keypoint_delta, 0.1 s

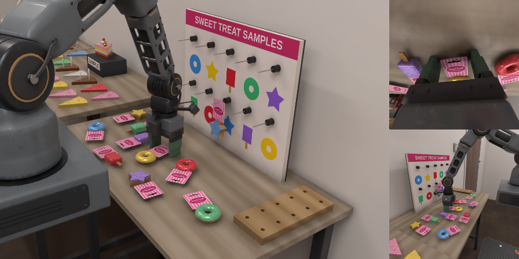R -70 558 1042, 0 100 0, 75 0 -66, 66. Camera 571, 1 43 90, 100 -3 0

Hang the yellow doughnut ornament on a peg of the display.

R500500500528500475472500524
